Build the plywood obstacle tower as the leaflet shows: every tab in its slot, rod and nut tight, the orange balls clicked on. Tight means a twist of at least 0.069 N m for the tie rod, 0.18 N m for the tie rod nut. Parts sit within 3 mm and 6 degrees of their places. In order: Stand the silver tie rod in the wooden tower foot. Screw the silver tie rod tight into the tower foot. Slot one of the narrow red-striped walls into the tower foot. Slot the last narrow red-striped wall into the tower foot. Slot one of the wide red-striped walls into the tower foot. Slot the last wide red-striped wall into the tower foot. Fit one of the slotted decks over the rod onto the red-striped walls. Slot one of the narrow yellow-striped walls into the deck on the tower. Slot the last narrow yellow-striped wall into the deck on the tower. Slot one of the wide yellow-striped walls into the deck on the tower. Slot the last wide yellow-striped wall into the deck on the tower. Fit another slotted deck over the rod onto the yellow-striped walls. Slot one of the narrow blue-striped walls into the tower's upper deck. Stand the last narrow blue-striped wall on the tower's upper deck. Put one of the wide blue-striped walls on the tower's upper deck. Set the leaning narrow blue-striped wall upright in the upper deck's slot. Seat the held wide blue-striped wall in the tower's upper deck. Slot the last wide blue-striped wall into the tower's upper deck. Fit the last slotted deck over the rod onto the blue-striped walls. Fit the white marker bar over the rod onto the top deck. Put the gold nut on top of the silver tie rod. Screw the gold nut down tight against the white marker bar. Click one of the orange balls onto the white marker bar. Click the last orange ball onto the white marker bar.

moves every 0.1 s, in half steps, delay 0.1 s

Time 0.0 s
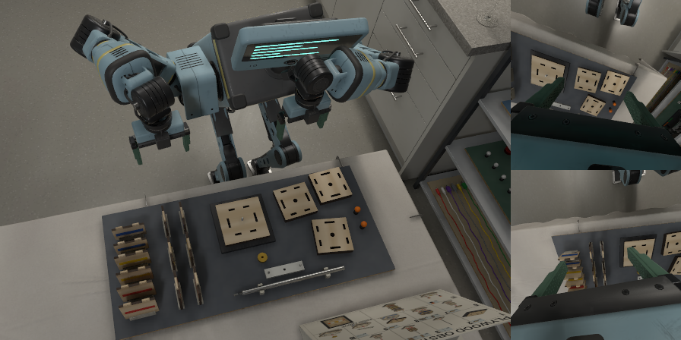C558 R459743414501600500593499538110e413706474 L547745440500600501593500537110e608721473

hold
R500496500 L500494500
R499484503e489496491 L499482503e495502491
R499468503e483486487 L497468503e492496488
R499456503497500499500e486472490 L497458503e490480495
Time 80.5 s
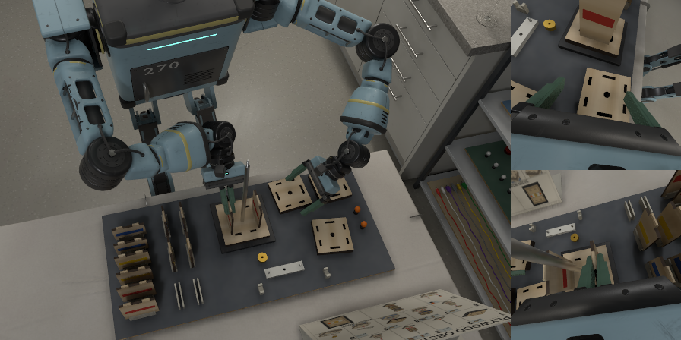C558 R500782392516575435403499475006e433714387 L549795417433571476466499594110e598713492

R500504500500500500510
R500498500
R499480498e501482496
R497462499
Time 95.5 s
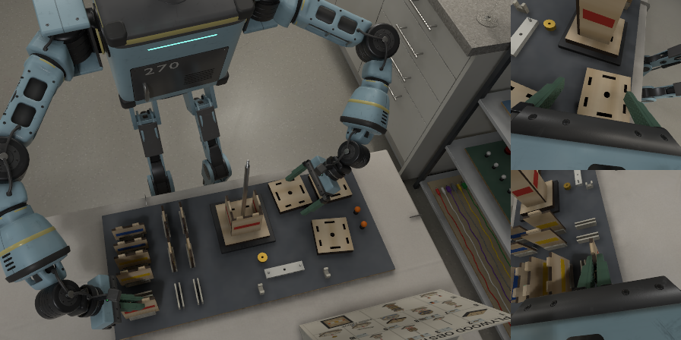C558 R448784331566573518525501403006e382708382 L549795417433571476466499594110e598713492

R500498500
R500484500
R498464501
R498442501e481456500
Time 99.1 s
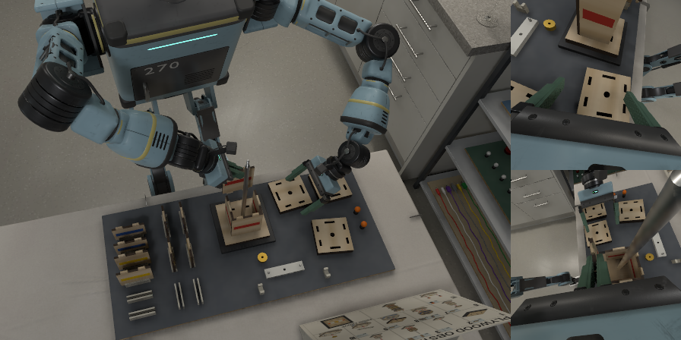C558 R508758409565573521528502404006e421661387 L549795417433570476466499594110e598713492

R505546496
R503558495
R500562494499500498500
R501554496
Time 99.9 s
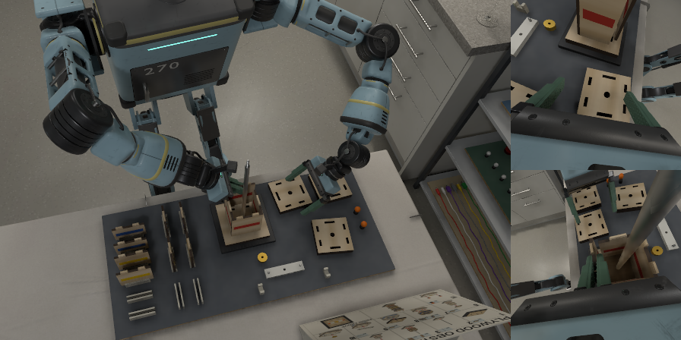C558 R510776408566573518525502403006e429674385 L549795417433571476466499594110e598713492

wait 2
R501500496
R501500491
R501502491
R501504496498502501500
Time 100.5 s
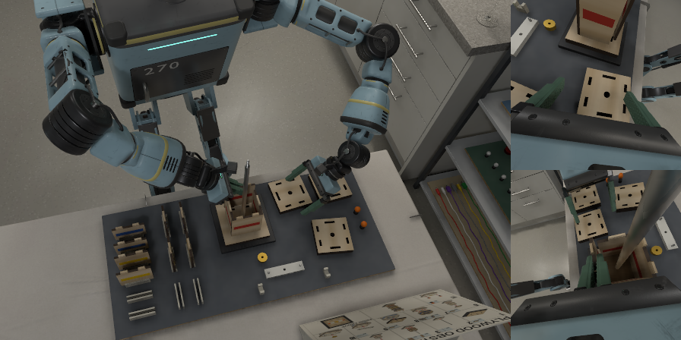C558 R509776407566573518525502403006e428675385 L549795417433571476466499594110e598713492

R501508497
R502508499
R500510500
R500510500
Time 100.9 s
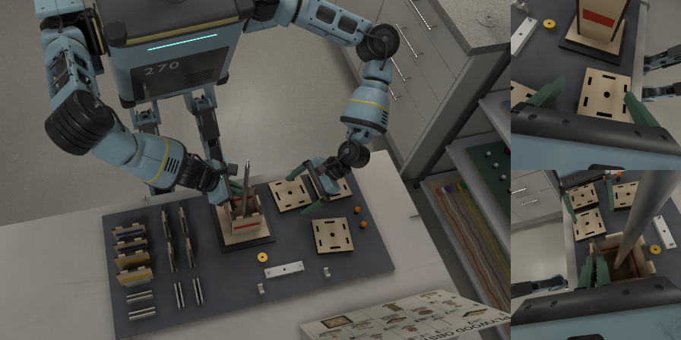C558 R510778406566574517524501403006e429676385 L549795417433571476466499594110e598713492

R500510500
R498510501
R498508501
R498508501
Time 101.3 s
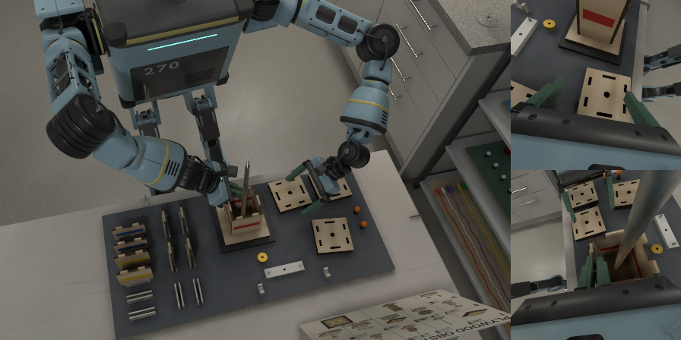C558 R510780406566573517524501403006e429678384 L549795417433571476466499594110e598713492

R500508500
hold
R500500500
hold
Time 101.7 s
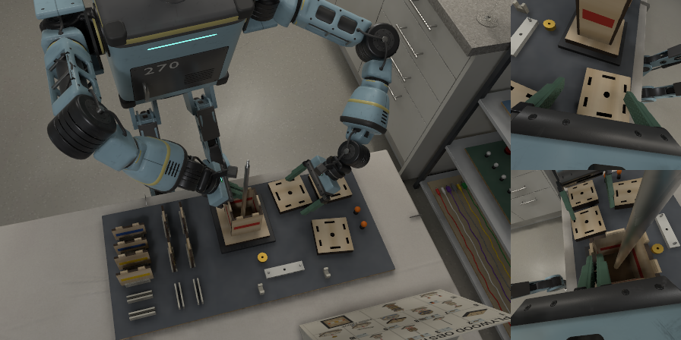C558 R510780407566573517524501403006e430678384 L549795417433571476466499594110e598713492

hold
hold
hold
hold
R498500501500500500511 L491498511
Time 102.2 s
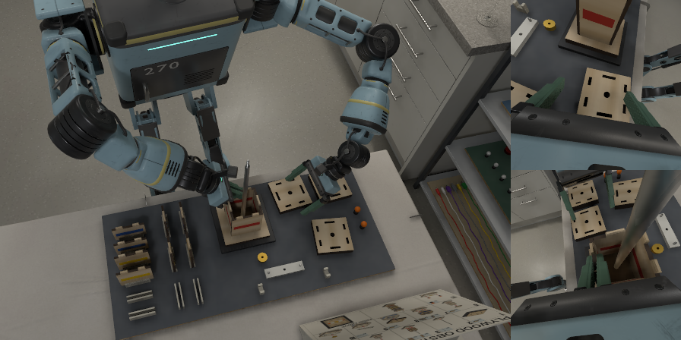C558 R510780407566573517524501403006e430678385 L549795417433571476466499594110e598713492

L482496523
L480496528
L483498525499500503500
L491500516
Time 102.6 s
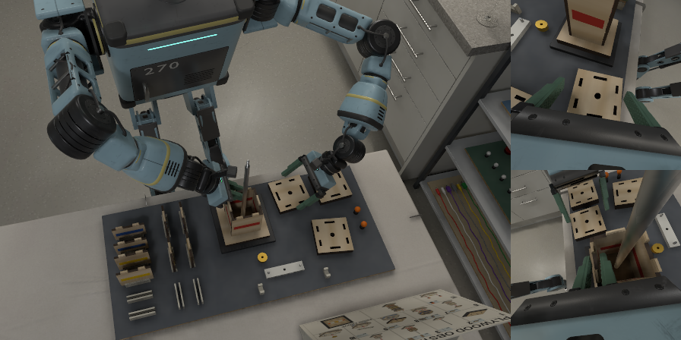C558 R509780407566573517524501403017e430678384 L545794421433570476466499594110e598712495

R502498499
R499484498
R499470498
R498458501
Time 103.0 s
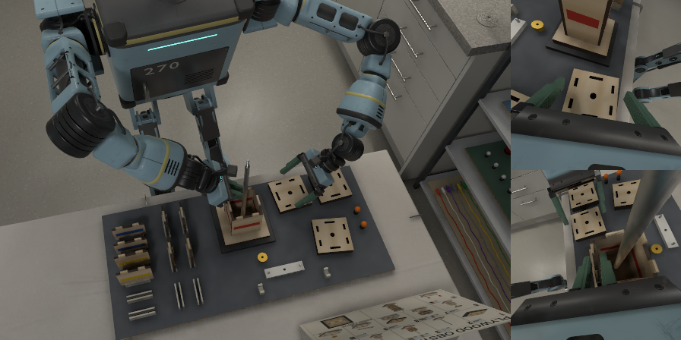C558 R510778406566573517524501403017e429677385 L545794423432570476466499594110e599713496

R498454501501500502500 L498500501
R492456496501506502500
R487458492500512500500
R475448489500518500500
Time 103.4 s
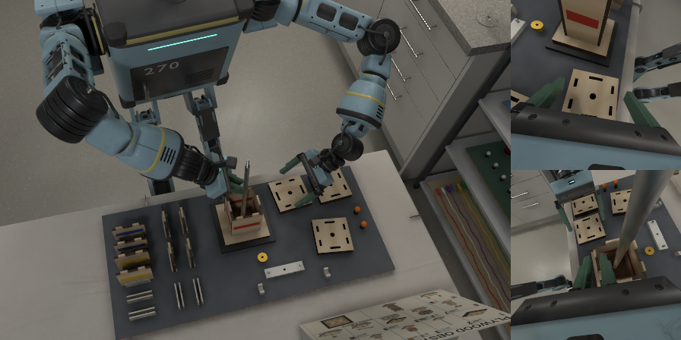C558 R508768406566574515521501402017e427668387 L545794423432570476466499594110e599713496

R466436486500526500500
R461426484500532500500
R458422482500534500500e467412547
R457428479498536501500e459426541
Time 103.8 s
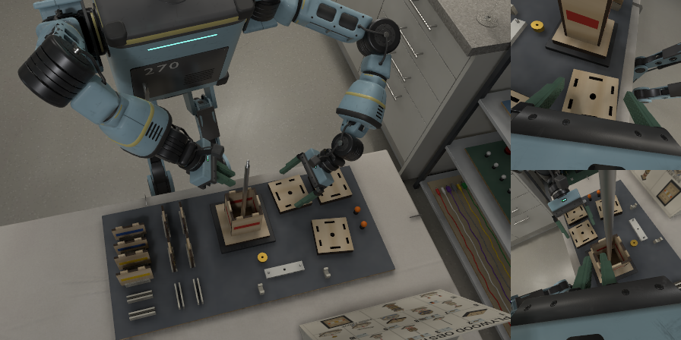C558 R501753403568573501501501400017e424651394 L545794423432570476466499594110e599713496

R461442477499536503506e462442536
R466460474500534500500e468462525
R471484472500534500500e481482513
R477506468500536500500e497502497
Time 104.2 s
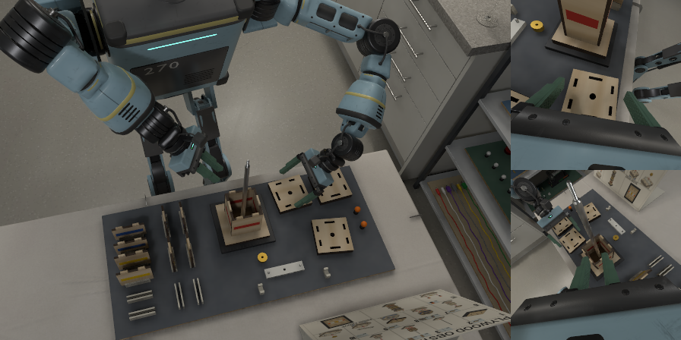C558 R493742398566573484475501403023e416638401 L544795423432570476466499594110e599713496

R480524465500536500500e507520483
R482536464500536500500e515532476
R482542464500536500500e521538474
R482542464498534501500e521540474
